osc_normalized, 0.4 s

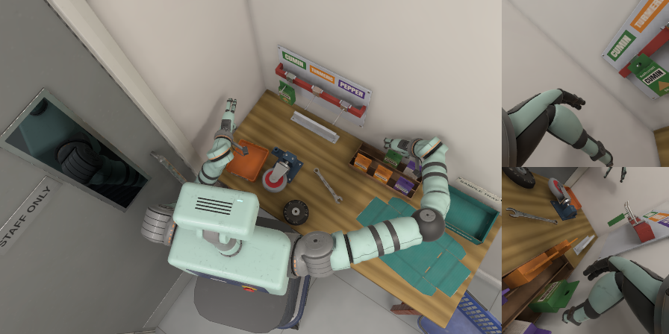R 504 -444 992, 18 -7 -98, 37 93 0, 66, tips 12 0 105, 18 79 105, 3 79 105. L 490 148 1123, 64 9 -76, -76 -11 -65, 81, tips 13 10 103, 18 -89 104, 3 -90 105. Base. Camera -110 -254 2406, 30 21 -93, 23 -96 -15

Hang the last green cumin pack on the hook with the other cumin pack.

[0.001, 0.001, -0.062, 0.000, 0.000, 0.000, -0.65, 0.000, 0.000, 0.000, 0.000, 0.000, 0.000, 0.000, 0.000, 0.000, -0.002, 0.001, 0.001, 0.000, 0.000, 0.000, -1.00, 0.000, 0.000, 0.000, 0.000, 0.000, 0.000, 0.000, 0.000, 0.000, 0.000, 0.000, 0.000]
